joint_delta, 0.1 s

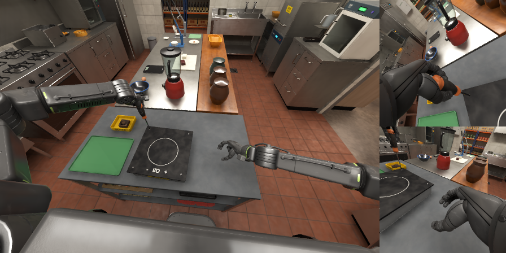R joints 63 63 -101 123 23 -27 92, 417 -116 173, -10 51 -85, 98 21 1, 44, tips 13 11 105, 20 68 105, 6 68 105, -8 34 55, -18 33 50. L joints 98 57 -115 99 55 -56 74, 581 309 259, -3 -1 -100, -96 -29 3, 25, tips 14 -19 104, 21 -56 105, 5 -58 105, -9 -36 47, -18 -35 43. Torso joints 919. Base. Head 6 51. Camera 129 9 723, 62 6 -78, 10 -99 0

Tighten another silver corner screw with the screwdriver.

R503501499502504499498500t500500500i500500500r500500499l500500500 L508391484445525272858485t501481495i499509498m500510497r500500500l500500500 T498 B500500500
